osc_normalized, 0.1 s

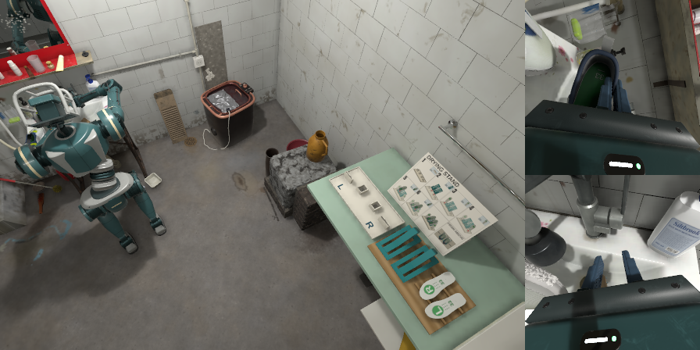R 685 -127 787, 81 0 -59, 15 -97 20, 34. L 655 106 836, 96 28 -7, 19 -45 87, 5. Base. Camera -1416 -145 2292, 44 -34 -83, -61 -79 0

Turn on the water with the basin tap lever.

[0.101, -0.043, 0.122, 0.045, -0.156, -0.017, 0.38, 0.071, -0.020, -0.047, 0.040, -0.001, 0.050, 0.99, 0.000, 0.000, 0.000]
